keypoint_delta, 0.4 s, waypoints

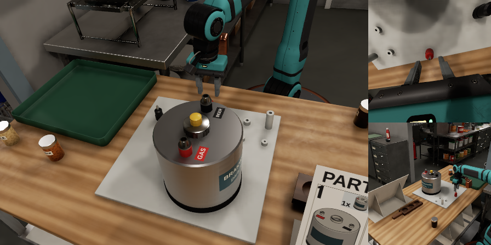R 15 558 703, 0 100 0, -93 0 36, 44. Base. Camera 652, -8 70 71, 99 11 0

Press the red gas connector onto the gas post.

R500551500
